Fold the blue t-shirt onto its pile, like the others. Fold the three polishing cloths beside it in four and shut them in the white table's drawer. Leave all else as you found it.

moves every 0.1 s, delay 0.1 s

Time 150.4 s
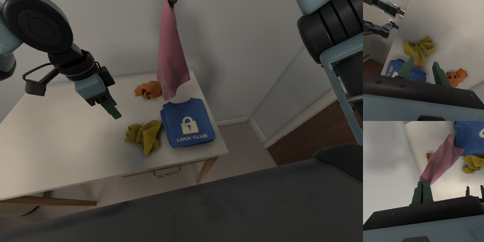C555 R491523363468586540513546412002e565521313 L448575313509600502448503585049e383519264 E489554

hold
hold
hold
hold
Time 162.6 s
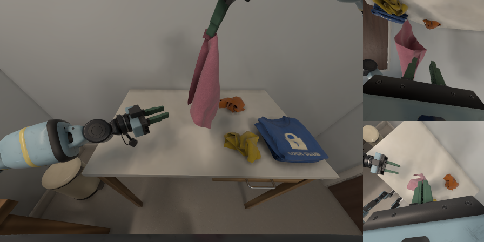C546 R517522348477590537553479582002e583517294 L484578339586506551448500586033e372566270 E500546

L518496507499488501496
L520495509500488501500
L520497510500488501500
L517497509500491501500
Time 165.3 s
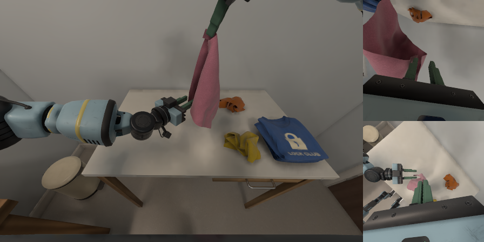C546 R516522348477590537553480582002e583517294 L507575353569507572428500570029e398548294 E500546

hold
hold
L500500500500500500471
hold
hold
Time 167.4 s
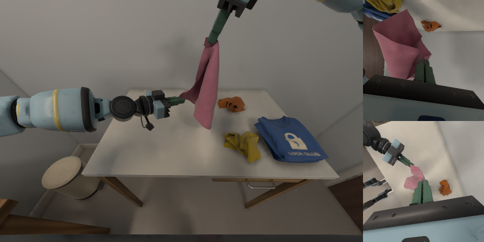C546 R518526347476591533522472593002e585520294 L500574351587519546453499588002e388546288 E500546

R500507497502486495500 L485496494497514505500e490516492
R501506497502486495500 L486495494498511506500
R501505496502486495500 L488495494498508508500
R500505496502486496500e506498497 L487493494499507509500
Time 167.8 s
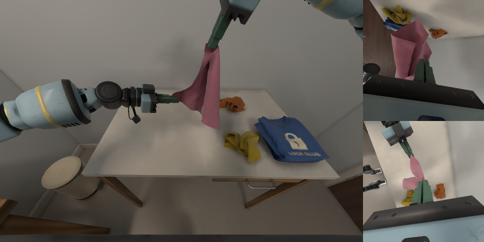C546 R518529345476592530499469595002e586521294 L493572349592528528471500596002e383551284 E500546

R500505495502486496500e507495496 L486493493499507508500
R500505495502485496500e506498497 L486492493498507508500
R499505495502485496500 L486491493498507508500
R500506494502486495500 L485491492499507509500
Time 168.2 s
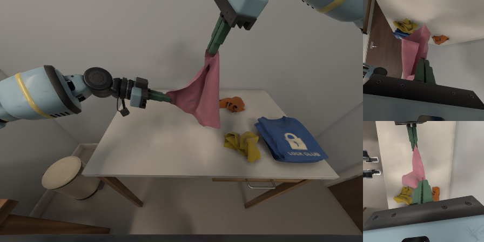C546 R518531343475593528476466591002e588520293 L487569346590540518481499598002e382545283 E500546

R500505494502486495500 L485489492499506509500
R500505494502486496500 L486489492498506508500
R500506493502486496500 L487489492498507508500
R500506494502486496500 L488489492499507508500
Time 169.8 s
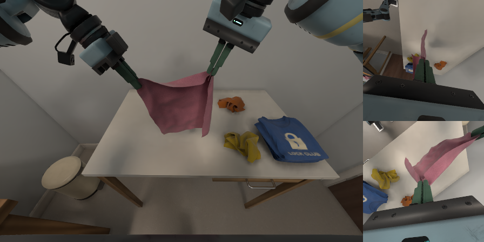C546 R517541331475595517409471531002e593526293 L468548332546589506498495600002e386513277 E500546

R499505492501486497500 L495487492501500513500e510490502
R500504495501488497500 L496489494501500510500e508496504
R500504497501491498500 L497493496501500507500e506498503
L499496498501500504500
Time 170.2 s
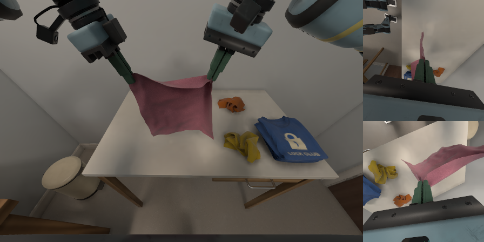C546 R517543329476596514404474511002e594526293 L465543329529595508499492600002e390508278 E500546

hold
R500499499
hold
R500500500
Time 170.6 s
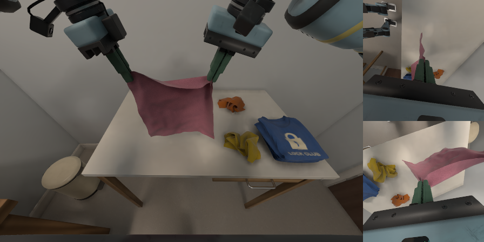C546 R517543328476596514404475507002e594526293 L465542328526596509499491600002e391508278 E500546

hold
hold
hold
hold
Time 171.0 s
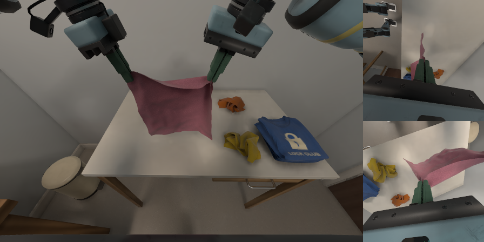C546 R517543328476596514404475507002e594526293 L465542328526596509499491600002e391508278 E500546

hold
hold
hold
hold
hold
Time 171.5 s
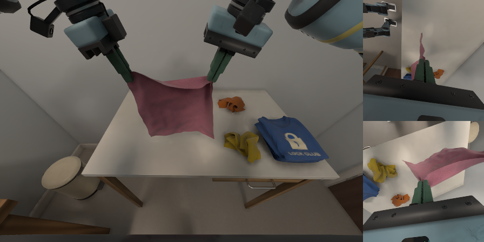C546 R517543328476596514404475507002e594526293 L465542328526596509499491600002e391508278 E500546

hold
hold
hold
R500501494499499500500 L499501494499500500500
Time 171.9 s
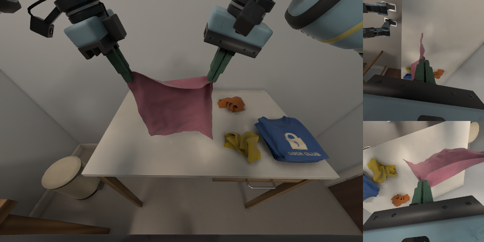C546 R517543328476596514404475507002e594526293 L465542328526596509499491600002e391508278 E500546

R501503488499499499500 L499503487e494505499
R501506481498499498500 L499505480498500501500e491509499
R500508476497499498500 L498507475497501502500
R500509474496499498500 L498508474
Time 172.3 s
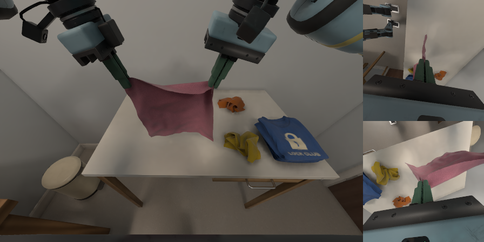C546 R517545321477597511403477506002e595526292 L464544321525597507499493600002e389510277 E500546

R501510474496499498500 L498509474498500501500
R501511475496498498500 L498510474497500501500
R501513476495498498500 L499512475496501501500
R500515477495499498500 L499514477496501502500
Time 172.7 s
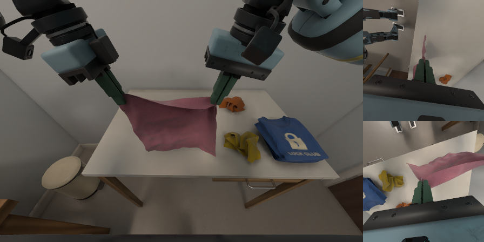C546 R518550310480598506402480506002e597528292 L463548310523597503500497600002e384512274 E500546

R500516478496498498500 L499516478497500502500e494501495
R500518480497498498500 L499518479498500501500
R500520481497498498500 L500519481498501501500
R500521483 L500521483498501501500
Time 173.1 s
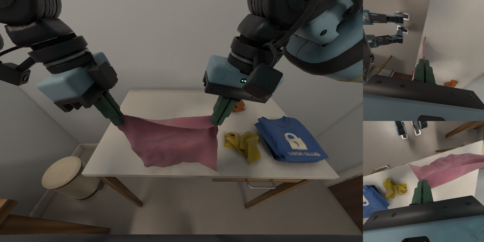C546 R518558301483599500402483504002e598531292 L463556300521598499500501600002e381513273 E500546

R500523486498498499500e504507499 L500522484498500501500
R500523487498498499500e503509499 L500523486498500501500
R500524488499498499500e502513501 L500524488498500502500
R500525491499498499500e501513501 L500525491498500501500
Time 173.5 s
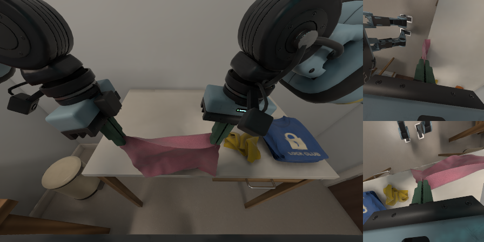C546 R518568294485599497401485502002e600536292 L463566294519598497500503600002e379516273 E500546

R500526495498498499500e501514501 L500526494498501501500
R500525501498499499500 L500525500498501501500
R500526507498500500500 L500525506498500500500
R500524512498500500500 L500523512498500500500
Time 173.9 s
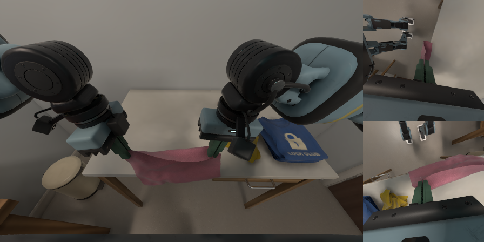C546 R518579293486599494401486500002e600542293 L463577293517598493501507600002e379520275 E500546

R501522515498500500500 L500522515498500500500e504510508
R500520517 L500521517498500500500e506507508
R500519519499500500500 L500519518
R500516521499499500500 L500517520499500500500
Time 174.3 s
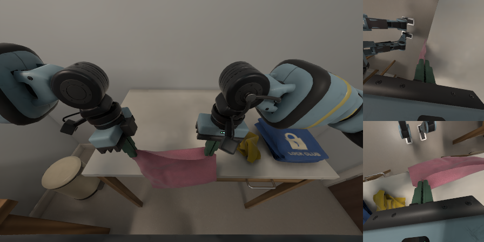C546 R518589299486599491401486501002e601548293 L463587299517598490501510599002e381525278 E500546

R500515522498500500500 L500516521
R500514522 L500515522499500500500
R500513523499500500500 L500513523499500500500
R500512524 L500513523499501500500
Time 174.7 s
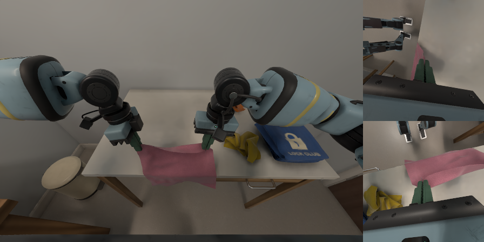C546 R518595309486598488401486501002e599553293 L463594309517598488501512599002e384529282 E500546

R500512524499500500500 L500513524499500500500e510506509
R500512524e491501504 L500512524499500500500e511505509
R500511524 L500511524e510507509
R500510525 L500511524e511506509
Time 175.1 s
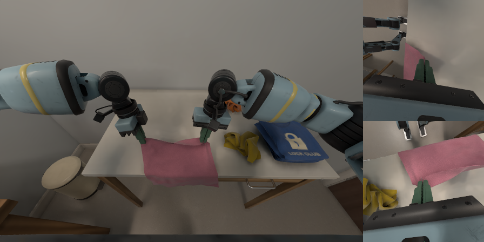C546 R518601320486598487401486501002e596555295 L463599320517597486501514599002e388533287 E500546

R500511524 L500511525
R501510525501500500500 L500510526501500500500
R500509526502500500500 L500510525502500500500
R500509526502500500500 L500510525
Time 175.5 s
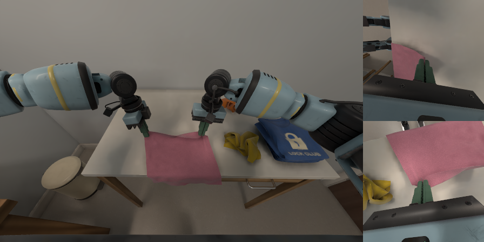C546 R518605331486598487401486501002e592556296 L463604331517598487502513599002e394536290 E500546

R500508526502500500500 L501509526502500500500
R500508526502500500500 L500509526502499500500
R500508526502500500500 L500509526502499500500e514506507
R500507527503500500500 L500508526503500500500e515504507
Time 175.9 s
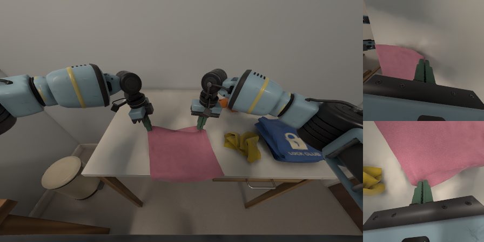C546 R518609343486598490401486501002e586557298 L463608342517598489501511599002e399540294 E500546

R500506527504500500500 L500507527504500500500e515505507
R500506527505500500500 L500507527505500500500e514506506
R500506528506501500500 L500507528506500500500e513507505
R500506528507501500500 L500506528506499500500e514506505
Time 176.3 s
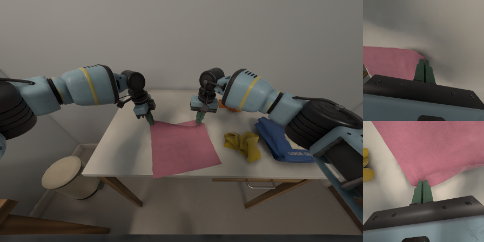C546 R518612355486599495401486500002e579557300 L463611354518598495501505600002e406543297 E500546

R500505527506500500500 L500506527506499500500
R500502523506500500500 L500503523506500500500
R500502516 L500503515504500500500
R500500508502500500500 L500501508
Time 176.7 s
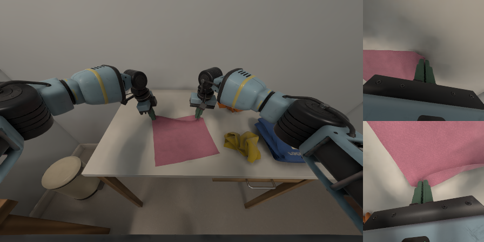C546 R518615365486599504401486499002e572557301 L463613365518598503500497600002e412546299 E500546

R500500502 L500500503501500500500
R500500500501500499500 L500500500
hold
hold
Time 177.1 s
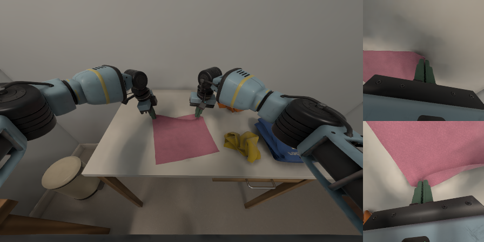C546 R518615367486599505401486499002e571557301 L463613366518598504500495600002e413546300 E500546

hold
R501495499 L501495498501499500500
R501490497 L501489496502499501500
R501484494500499500500 L501484494504498501500
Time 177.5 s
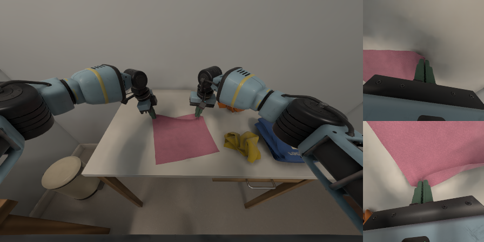C546 R518613366486599505401486499002e571557301 L464612366517598506499494600002e412546299 E500546

R501481492500498499500 L502481491504498501500
R502480490500497499500 L502480488504498501500e487481494
R503481488500498499500 L503480487504498500500e487480493
R503484487500498499500 L504482485504497500500
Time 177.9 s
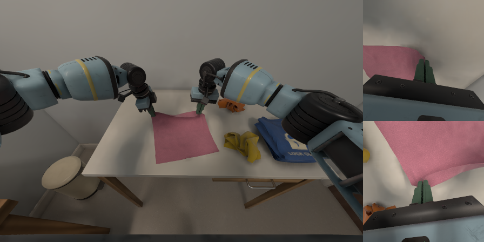C546 R519605363487599505401488496002e575553301 L464604362516598513496488599002e407539297 E500546

R503485486500498499500 L504485483504497501500
R503487485500498499500 L503487482504498501500
R503488484500498499500 L504487480504498501500
R503491483 L505490479504498501500
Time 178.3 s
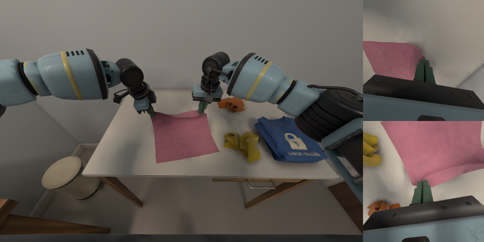C546 R520599357489599506401489493002e581550300 L466597354514597520492481598002e401532294 E500546

R504493482500498499500 L505493479504498501500
R504496482 L504495478504498500500e494489494
R503498482500498499500 L504496478504498500500
R504499481500498499500 L504498477504498501500
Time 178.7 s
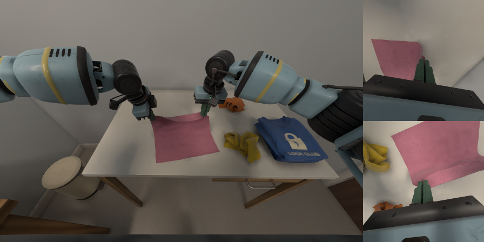C546 R522596349490599506401490491002e587549298 L468594344512596527489475596002e397527291 E500546

R504500481500498499500 L505500477503498501500
R504503482 L505503478503498501500
R504506482499498499500 L505505479504498501500
R503509482 L504507478504498501500e501496499
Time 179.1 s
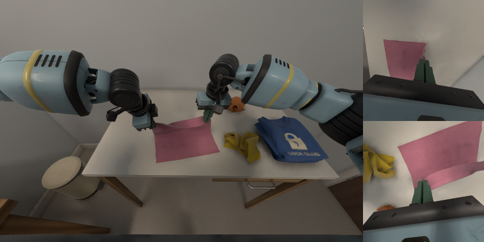C546 R523596340491599506401492488002e593549296 L470595334510594533487469594002e395525289 E500546

R503510483500498499500 L504509479504498501500e502496500
R503511484 L505511480504498501500e504498502
R504512485500498499500 L504511481503498500500
R503511488 L503510485503498500500
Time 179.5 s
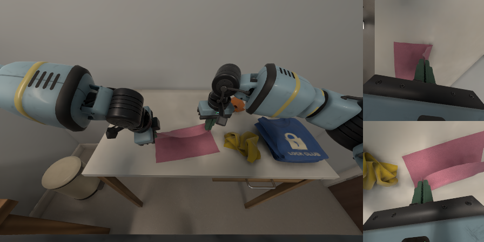C546 R525601333492600506401493485002e597552294 L472599325508592539484463591002e396523289 E500546

R501508492 L502508490
R501505496 L501505495
hold
L500500500
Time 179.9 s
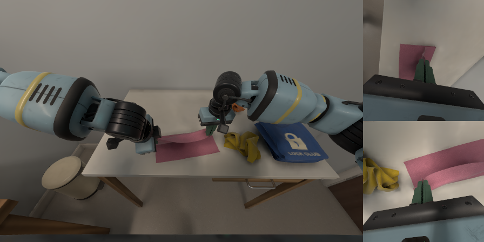C546 R526604330493600505401493484002e599553293 L473602321507591541483461590002e397525290 E500546

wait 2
R500501498500499500500 L500502499501499500500
R501504497500499499500 L501504498502499501500
R502508495500499498500 L501507496502499501500
R503510493500499498500 L501510494503499501500
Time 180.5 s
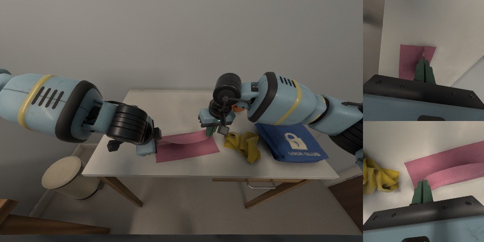C546 R526605329493600505402494483002e600554293 L473603321506590542482459590002e398525290 E500546

R503512492500499497500 L501512493503499501500
R503513492500499497500 L501512493503499500500
R502513492500499498500 L500512493503499500500
R502513493500499498500 L500512494504499501500
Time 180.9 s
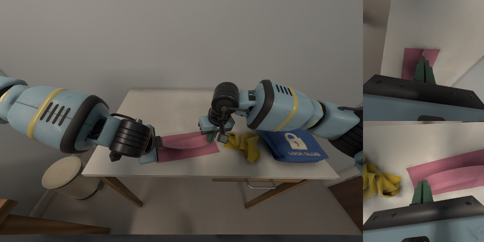C546 R527610325497600505402498482002e600556293 L473608318505588546481455587002e400528292 E500546

R502513494 L501512494
R502513494500500499500 L501512495502500500500
R502513495 L500513495502500500500e505506504
R501514495 L500512495
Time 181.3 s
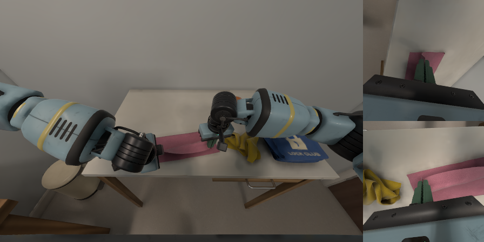C546 R528616322499600505402500481002e601558292 L474614315504586550481452585002e402532294 E500546

R501512496 L500510496501500501500
R501509497 L500508497
R500505498 L500504498501500500500
hold
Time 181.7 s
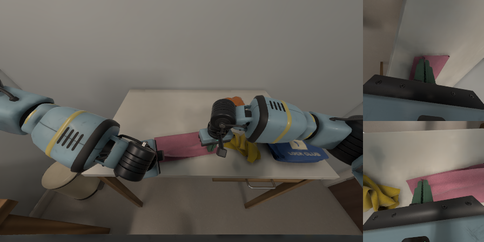C546 R528621321499600505402500481002e601561291 L474618314503586551481450585002e404535296 E500546

hold
R501500501500500500510 L500500500500500500510
R502500501500500500511
R504500501 L501499498
